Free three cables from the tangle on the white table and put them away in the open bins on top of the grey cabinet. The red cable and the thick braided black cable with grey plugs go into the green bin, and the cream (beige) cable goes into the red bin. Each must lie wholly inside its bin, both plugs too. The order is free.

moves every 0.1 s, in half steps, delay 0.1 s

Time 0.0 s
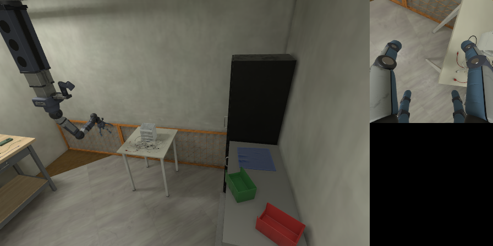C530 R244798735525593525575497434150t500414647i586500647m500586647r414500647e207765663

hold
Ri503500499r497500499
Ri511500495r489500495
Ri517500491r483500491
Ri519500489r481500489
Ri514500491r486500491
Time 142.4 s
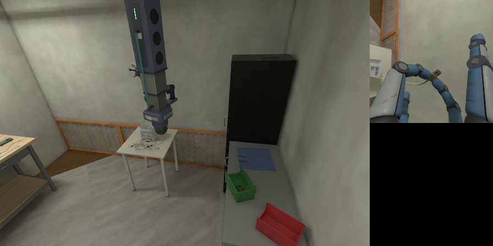C530 R375628730464539585577462551009t500487631i601500640m500513632r410500645e411663649

R500458500e500458500
R500458500e500456500
R500460500e499460501
R500460500e499460501
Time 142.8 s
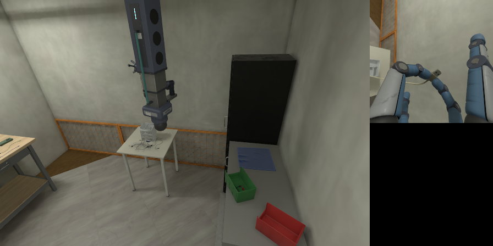C530 R375620730464539585577462551009t500487631i601500640m500513632r410500645e411653649

R500458500e500458500
R500460500e500460500
R500462500e500462500
R500462500e500462500
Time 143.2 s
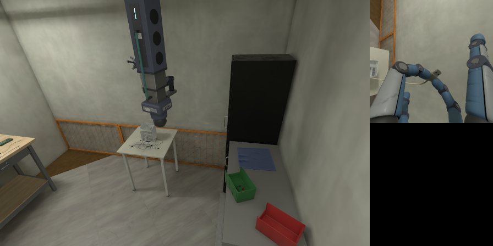C530 R375610730464539585577462551009t500487631i601500640m500513632r410500645e411644649

R500462500e500462500
R500462500e500462500
R500462500e500462500
R500460500e500462500
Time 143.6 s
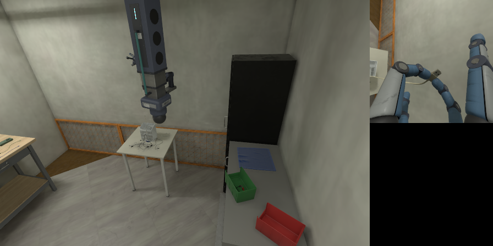C530 R375601730464539585577462551009t500487632i601500640m500513632r410500645e411636649

R500458500e500458500
R500460500e499460501
R500460500m499489493r501500500e500460500
R500462500e500462500
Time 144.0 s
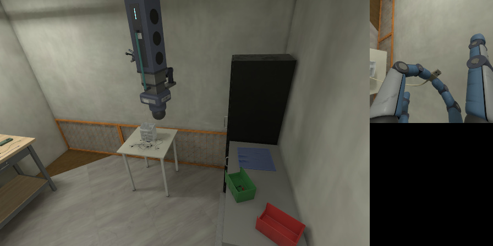C530 R375592730464539585577462551009t500487631i601500640m500513632r410500645e411627649

R500460500e500460500
R500460500e499460501
R500458500e500458500
R500460500e500460500
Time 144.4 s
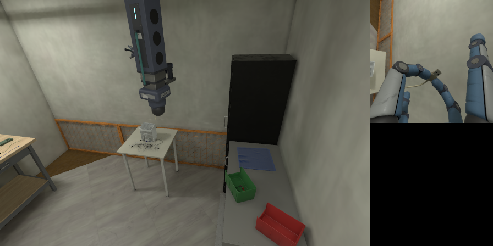C530 R375583730464539585577462551009t500487632i601500640m500512632r411500645e411618649

R500460500e500462500
R500460500e500460500
R500460500e500460500
R500462500e499462501
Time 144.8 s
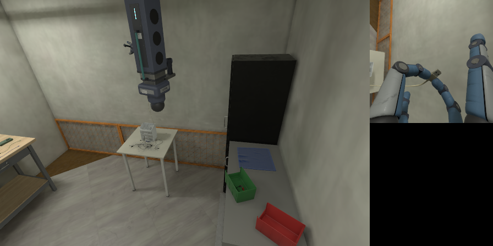C530 R375575730464539585577462551009t500487632i601500640m500512632r411500645e411609649

R500464500e499464501
R500468500e497470503
R500474500e496478507
R500482500e497484506
